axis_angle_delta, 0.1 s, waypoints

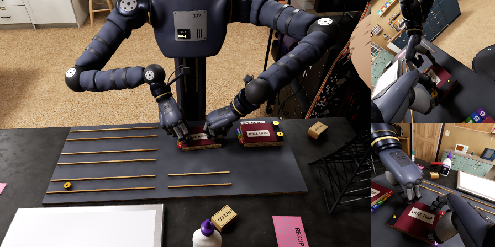R 486 -27 813, 1 42 -91, 100 5 3, 47, tips 15 16 124, 24 78 125, 6 78 125, -10 40 66, -21 39 59. L 507 73 816, 0 0 -100, 13 99 0, 10, tips 15 -35 123, 24 -61 125, 6 -60 125, -10 -43 56, -22 -42 51. Base. Camera 1180 -25 1491, -74 -1 -68, 2 100 -4

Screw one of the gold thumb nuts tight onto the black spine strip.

right position: -0.1 -0.1 -1.1; rotation: -0.24 0.97 -0.03 2.1; gripper: 4.8; thumb: 0.0 0.1 0.0; index: 0.0 -0.1 0.0; middle: -0.2 0.1 0.2; ring: 0.0 0.0 0.0; little: 0.1 0.0 0.0
left position: 0.1 0.0 -0.2; rotation: 0.00 0.00 -1.00 25.6; gripper: 0.0; thumb: 0.2 -1.3 -0.4; index: -0.2 0.9 -0.3; middle: 0.0 0.5 -0.2; ring: 0.0 0.0 0.0; little: 0.1 0.1 0.0
base: 0.1 0.0 0.0
